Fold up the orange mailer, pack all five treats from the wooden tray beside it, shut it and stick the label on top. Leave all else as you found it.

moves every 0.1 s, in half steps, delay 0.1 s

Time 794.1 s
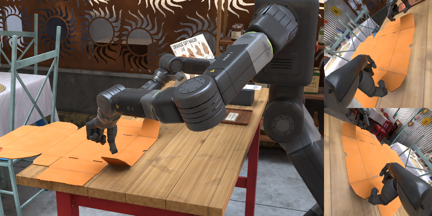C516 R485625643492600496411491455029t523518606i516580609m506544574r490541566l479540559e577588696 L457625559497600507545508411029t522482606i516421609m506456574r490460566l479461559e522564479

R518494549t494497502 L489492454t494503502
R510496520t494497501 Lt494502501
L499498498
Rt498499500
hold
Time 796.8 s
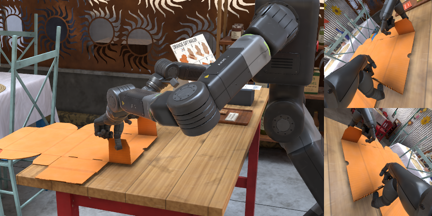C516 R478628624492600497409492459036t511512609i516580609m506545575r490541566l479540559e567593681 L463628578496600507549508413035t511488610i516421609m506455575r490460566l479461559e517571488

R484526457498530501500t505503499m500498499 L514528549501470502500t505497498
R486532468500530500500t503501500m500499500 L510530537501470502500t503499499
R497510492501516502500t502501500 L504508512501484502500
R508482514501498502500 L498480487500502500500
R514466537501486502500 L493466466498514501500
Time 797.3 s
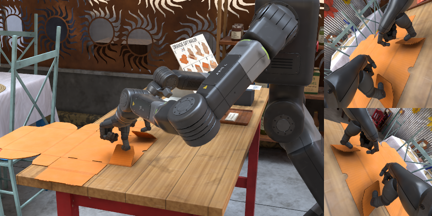C516 R476631619491600498404491474032t517515608i516580609m506543574r490541566l479540559e566597673 L464631584494600507562509422031t517485608i516421609m506456574r490460566l479461559e518577493

R518470541500480500500 L493470460500520500500
R519478546500480500500 L490478455500520500500
R521480549498482501500t499500500 L489480451500518500500
R522480551498482501500 L488482449500516500500t499501500
R522482551499484498500 L488482449500516500500
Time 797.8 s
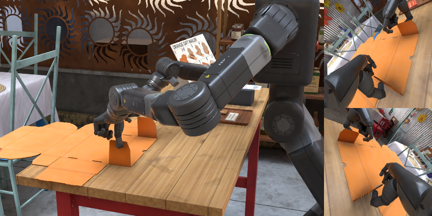C516 R480626630491600496409491459032t516515608i516580609m506543574r490541566l479540559e570592685 L461625573495600507549509413032t517485608i516421609m506456574r490460566l479461559e519568485

R513486535 L493486466
R506494515500496500500t500499500 L498492487
hold
R503500500
hold
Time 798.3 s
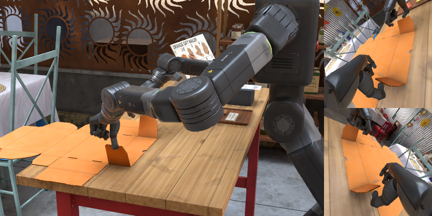C516 R482624634492600496411491455033t516514608i516580609m506543574r490541566l479540559e572590689 L460624568496600508545509411032t516486608i516421609m506456574r490460566l479461559e519566483

hold
hold
R503500500
hold
hold
R503498500
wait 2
R508498501500484497500t501505498i501494498 L506498495497518500500t501494499i501505499
R514500502504468495500i501490498 L511500492494534499500i502510499
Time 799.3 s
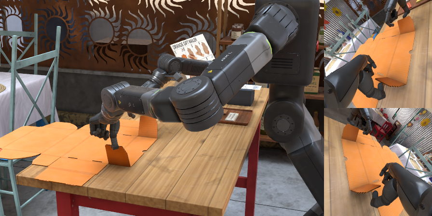C516 R482624634493600496413491452031t516515608i516578609m506543574r490541566l479540559e572590690 L460624568496600507542508410031t516485608i516422609m506456574r490460566l479461559e519565483

R518500504505458496500 L513500488494542499500i501504499
R518500501505458496500t500505500i500497500 L515500489494542499500t500497499i500504499
R518500501504458495500t500504500i500498500 L513498488494542499500t500497500i500502500
R518500501504458495500i500499500 L515500487493542497500t500497500i500503500
R518502501504460495500t500502500 L513504488493538497500
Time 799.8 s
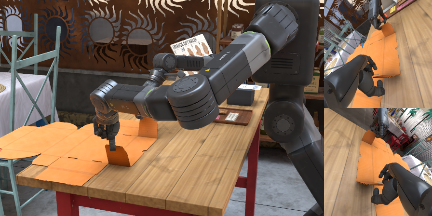C516 R486625634498600498435497424019t517522607i517570608m506543574r490541566l479540559e568584694 L463625564499600503508503400020t516478607i517430608m506456574r490460566l479461559e517565485

R516508498502464496500t500499500i500499500 L514508492494536499500t500500499
R509520496502476496500t500503499i500496499m500500498r500500499l500500499 L511520502496524501500t501497499i501505499m500500499r500500499l500500499
R504536492502488499500t500500499i500499500m500501500r500499500l500499500 L510534507497512500500t500501500i500501500m500501500r499500500l500501500
R501544487t500501500i500501500 L511544515497504500500t500497500i500503499m500500499r500500499
R499546486m500500501 L509546516t500500501i500497500m500500501r500500501
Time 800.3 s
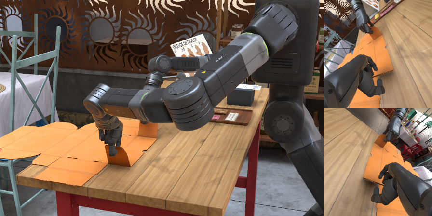C516 R488631633500600500450500414018t517524606i517568608m506544574r490540566l478539559e566584692 L466631565500600500490500401017t517476606i517433607m506457574r490460565l478461559e515568489

R499530491500500500500 L507530512t500499500i500498500e497510512
R500510497 L504512505e498500504
hold
hold
hold
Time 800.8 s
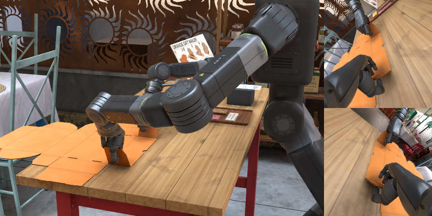C516 R488636631500600500450500413018t517524606i517569608m506543574r490540566l478539559e566586690 L466635566500600499490499401017t517475606i517431607m506457575r490460566l478461559e514570491

Rt501505500i501495500 Lt501495500i500505500
hold
Ri501495500
Ri500495500 Li500505500
Rt500501500i500495500 Lt500499500i501505500
Rt500502500i500495500 Lt500498500i501505500
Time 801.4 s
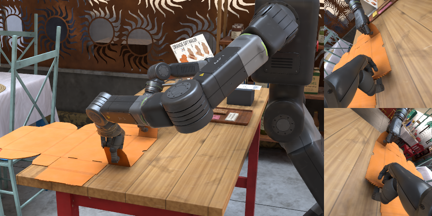C516 R488636631500600500450500413009t517529606i518562608m506543574r490540566l478539559e566586690 L466635566500600500490499401009t518470606i518437608m506457574r490460566l478461559e514570491

Rt500503500i501495500 Lt500497500i501505500
Rt500504500i501495500 Lt500501500i500505500
Rt500499500i500495500 Li500505500
Ri500495500 Li500505500
Rt500500499i500497500 Li501505500
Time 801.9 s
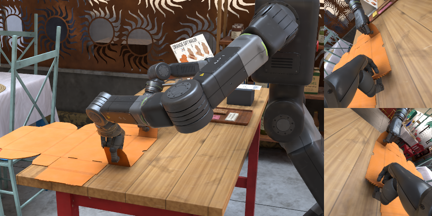C516 R488636632500600500450500413004t517531607i519555608m506543574r490540566l478539559e566586690 L466635566500600499490499401005t517471607i519445608m506457574r490460566l478461559e514570491

Rt500504498i500498498m500500499r500501499 Lt500498499i500501499
Rt501508497i501496496m500500497r500500497l501501498 Lt501494498i501503497m500500498r500500498l501499499
Rt501511496i501493495m500500497r500500497 Lt500495500i500502500m500499500r500500499l501500500
Rm500500497r500500497l501501497 Lt500498499i500502500m500500499
Rt501510495i501494497m500500497r500500497 Lt500496497i500504498m500500498r500500497l500500498
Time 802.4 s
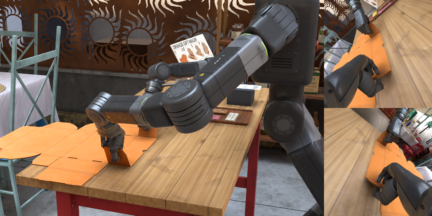C516 R488636632500600500450500413000t517533606i519552606m506543571r490541564l479540558e566586690 L466635566500600499489499401000t518468607i519449607m506456574r490459566l479461559e514570491

Rm500500497l500500498 Lt501492495i502507495m500500497
Rm500500497r500500497l500500498 Lm500500497l501500497
Rm500500497l500500498 Lt501493496m500500497r500500497l501499497
Rm500500497r500500497l500501498 Lm500500497
R513500501 L514496502m500500497r500500497l500500498
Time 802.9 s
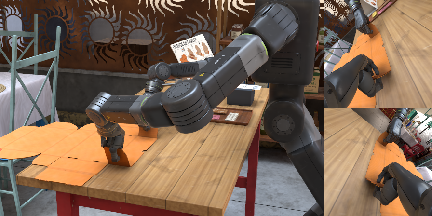C516 R488635632500600500450500413000t517534607i519552606m507543567r490541561l479540555e566586690 L466635566500600499489499401000t518467607i519449607m506456569r490458563l479460555e514570491

R533500498m500500497r500501497l500501498 L533496501m500500497r500500497l500500498
R552500497e533502525 L552498500
R559500496 L559498499i501506497m500500497r500500497l500499498
R559500499i501494498m500502499r500501498l500501498 L559498499
R559500499 L559498499t501493495m500499497r500499498
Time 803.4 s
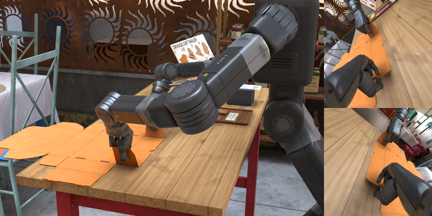C516 R497635631499600500450500413000t517534607i519551606m507544563r490543558l478541552e573586695 L475635566499600499489499401000t518467607i520450605m507456565r490457559l479460552e519568485

R559500499 L556500499
R558502498 L556500499t501493494r500499498l500499499
R546502499 L546500499
R527502500 L527500500502500499500
hold
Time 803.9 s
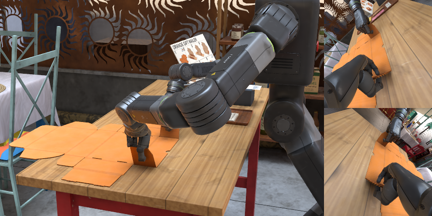C516 R509635630499600500450500413000t516534607i519551606m507545563r490544557l478542551e582586699 L488635565499600500489500401000t518467607i520450605m507455563r490456557l478459551e523566480

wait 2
Rt502505497i501497499 Lt500496497i500503499
Rt499500500i500499500 Lt499500500i500501500
Rt500499500i500501500 L500498500t500501500i500499500
Rt500498500i499502500 Lt500502499i500498500
R498500501t500497500i499503500 Lt501502500i500497500
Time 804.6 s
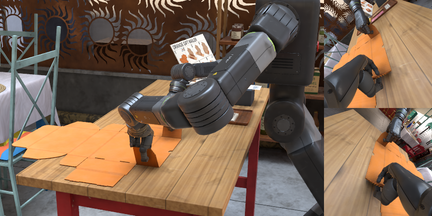C516 R510635630500600500450500413001t516533607i520552606m507545563r490544557l478542551e582586699 L488635565500600500489500401001t517468608i520449605m507455563r490456557l478459551e523566479

Ri499503500 Lt501503499i500497500
Rt500493499i498511501m500498503r500498503l500498503 Lt500508499i498488501m500501504r500502503l500500502
Rt500489500i498516501m500499504r500499503l500499503 Lt499510499i497483501m500501506r500501503l500501503
Rt499486502i498520501m500499508r500498506l501498506 L500498500t498512502i497480502m500500507r500502506l501502506
Rt500489503i498516502m500499507r500500504l501500504 Lt497511505i497484502m500500506r500500504
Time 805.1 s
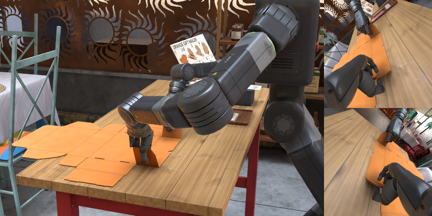C516 R510635630500600500450500413018t516523607i517566607m507544566r490542559l478541553e581586699 L488635565500600500489500401018t517478607i518434606m507456567r490457559l478459553e523566479

Rt500494501m500500506r500500502l500500503 Lt498507503i498490502m500500505r500500502l500500503
Rm500500504r500500502l500500502 Lt499502499r500500502l500500502
L501498502t501500498m500500502l500500502
hold
Rr500499501l500500501 Lr500501501
R503498500
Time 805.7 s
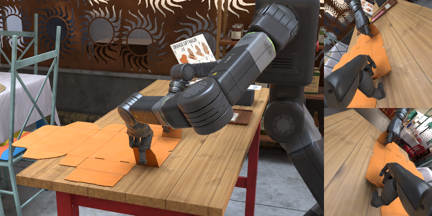C516 R510635630500600500450500413032t516514609i516579609m507543574r490541565l478540559e581586699 L488635565500600500489500401032t516486608i516421609m507456574r490459565l479461559e523566479

R504486505r500499501 L499486496r500501501
R504464512500502500500r500499501l501499501 L497462490500498500500
R501454514498510501500 L493452488500490500500r500501501
R497464512497520502500 L491464494503480500500
R490480510497530502500 L488482501506470501500
R486492508496538505500 L486492505506462501500
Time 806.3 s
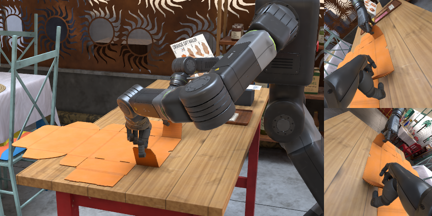C516 R509628633499600499442498418032t516514609i516579609m507543574r490540566l479539560e583585701 L486628563500600501498501400032t516486608i516421609m507456574r490460566l479460559e525562476

R485498506496542505500 L486496508506458501500
R486500505496542505500 L484498509507458503500
R485498503496542505500 L487500509507458503500
R484498502496540505500 L488500511506460501500
R483498493496532505500 L494498519506466501500e502510503
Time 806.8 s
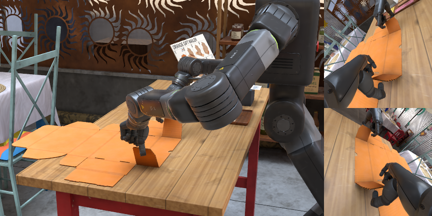C516 R505628634494600497418493443032t516514609i516579609m507543574r490540566l479539560e588590698 L482628565497600506533506406032t516486608i516421609m507456574r490460566l479460559e528563474

R484498475497520502500 L500496534504478502500
R483496460498512501500 L510494547501488502500
R482494451500508500500 L516494555500492500500
R480500448501512502500 L516500555500488500500
R480512448501520502500 L514512554500480500500
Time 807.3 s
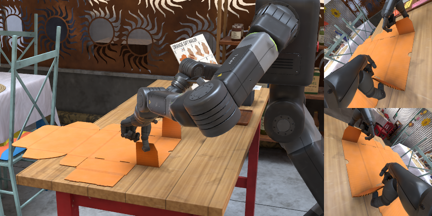C516 R501627626492600496410491457032t515514609i516579609m507543574r490540566l479539560e583597688 L484627575496600507547509412032t516486608i516421609m507456574r490460566l479460559e526570479

R481526454500528500500 L512524551500472500500
R485536462500532500500t500500499 L510536545500468500500
R488542469500530500500 L507542534500470500500
R492546479500524500500 L506546525500476500500
R496538488500514500500 L505538516498486501500
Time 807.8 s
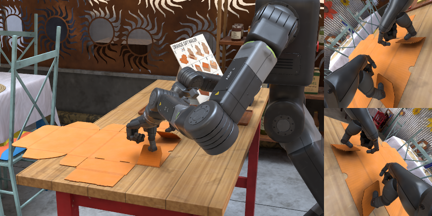C516 R496635616492600498403491478032t515514608i516579609m507543574r490540566l479539560e583605672 L486635585495600507566509425032t516486608i516421609m507456574r490460566l479460559e529585490

R499522496501506502500 Lt500499500
hold
Rt501500501 L501500502
R501490504500498500500 L499490498
R503472510500494500500 L497472492500504500500
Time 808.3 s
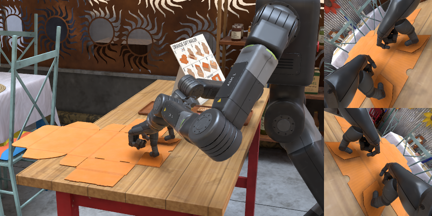C516 R496639615491600499402491483032t515514608i516579609m507543574r490540566l479539560e583606670 L486639586494600506569508428032t515485608i516421609m507456574r490460566l479460559e530587491

R506458518498490501500 L494458485501510502500t500501500
R510454525500484500500 L495454479500516500500
R512458531500480500500 L494458472500520500500
R514466537500478500500 L491464464500522500500
R518474541500480500500 L491474457500522500500
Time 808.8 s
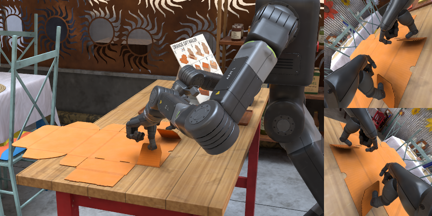C516 R498630620491600498405491471032t516514608i516579609m507543574r490540566l479539560e583601680 L485629581494600507560509421032t516486608i516421609m507456574r490460566l479460559e527576483

R519478546500480500500 L490480453500520500500
R520480552499482498500 L488482449500518500500
R520480555497484500500 L486480446500516500500
R517486544500488500500 L488484457500512497500
R509492526500492500500 L494490478
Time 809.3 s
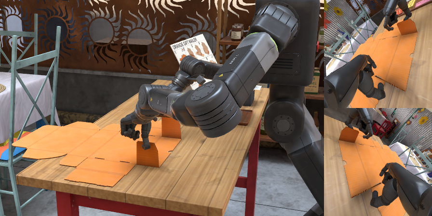C516 R503625631492600496410491457032t516514608i516579609m507543574r490540566l479539560e588594694 L482624569495600507547509412032t516486608i516421609m507456574r490460566l479460559e528563474

L499498496500502500500
hold
hold
hold
hold
hold
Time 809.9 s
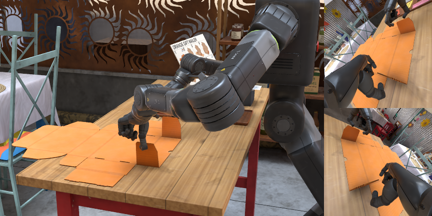C516 R503624633492600496411491455032t516514608i516579609m507543574r490540566l479539560e588593695 L481624567496600508545509411032t516486608i516421609m507456574r490460566l479460559e528562474

R500500500
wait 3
R472490530 L460490492
R444484558 L419482484
R419484576 L392482487
R415494570 L392494494
